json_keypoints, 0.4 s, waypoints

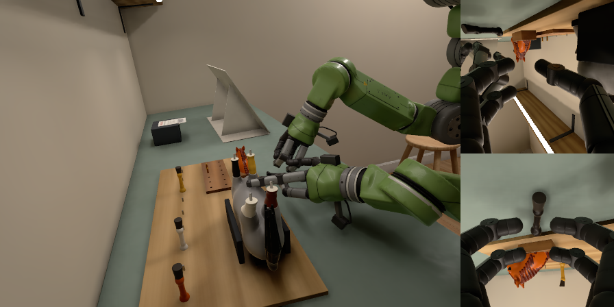R 436 -332 38, 45 -25 -86, 47 88 -1, 26, tips 19 -21 131, 18 21 131, -18 21 131, -18 -21 131. L 492 -208 79, 35 -91 -22, 94 34 8, 21, tips 18 4 145, 18 -33 147, -18 -33 146, -18 106 125. Base. Camera 733 260 359, -24 -89 -38, -94 31 -12
{"right": {"points": [381.4, -302.5, 140.8, 424.7, -352.4, 38.0, 446.3, -311.7, 37.6], "thumb": [18.7, -21.3, 131.1], "index": [18.4, 20.7, 130.7], "middle": [-18.4, 20.8, 130.9], "ring": [-18.4, -20.8, 131.0]}, "left": {"points": [449.5, -99.0, 105.0, 510.8, -201.3, 80.5, 472.2, -215.3, 77.2], "thumb": [18.4, 4.3, 145.1], "index": [18.4, -32.9, 146.8], "middle": [-18.4, -32.8, 146.5], "ring": [-18.4, 106.2, 125.5]}, "base": [0.0, 0.0, 0.000]}

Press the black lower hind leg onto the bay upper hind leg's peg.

{"right": {"points": [383.4, -299.3, 138.2, 425.1, -352.3, 36.3, 449.5, -313.1, 36.4], "thumb": [18.8, -21.3, 131.1], "index": [18.4, 20.8, 130.6], "middle": [-18.4, 20.9, 130.8], "ring": [-18.4, -20.9, 130.9]}, "left": {"points": [449.6, -98.0, 93.0, 509.6, -200.4, 65.8, 470.5, -214.8, 65.7], "thumb": [18.4, 4.8, 145.3], "index": [18.4, -33.0, 146.7], "middle": [-18.4, -33.1, 146.7], "ring": [-18.4, 106.1, 125.7]}, "base": [0.1, -0.1, 0.000]}
